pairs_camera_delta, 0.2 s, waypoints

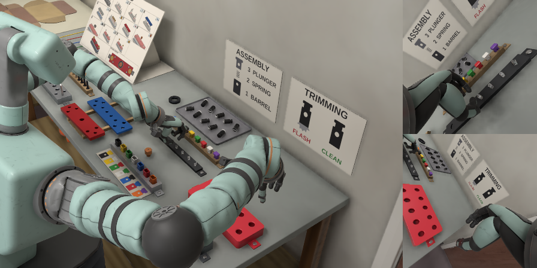R 154 133 1071, -2 80 59, 56 -48 67, 37, tips 13 14 105, 18 65 105, 3 64 106. L -83 25 1478, 4 77 64, -81 40 -43, 6, tips 14 -26 90, 15 -53 92, 6 -37 62. Base. Camera 934, 3 -80 -60

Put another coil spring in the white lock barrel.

R: position x=+0 y=+0 z=+0 grip=+1 thumb thumb_x=+0 thumb_y=+0 thumb_z=+0 index index_x=+0 index_y=+0 index_z=+1 middle middle_x=+0 middle_y=+0 middle_z=+0 | L: position x=+1 y=+6 z=+4 rotation rx=+0.1 ry=+0.2 rz=-0.2 grip=-1 thumb thumb_x=+0 thumb_y=+0 thumb_z=+0 index index_x=+0 index_y=+1 index_z=+0 middle middle_x=+0 middle_y=+0 middle_z=+0 | base forward=+0 left=+0 turn_left=+0.0
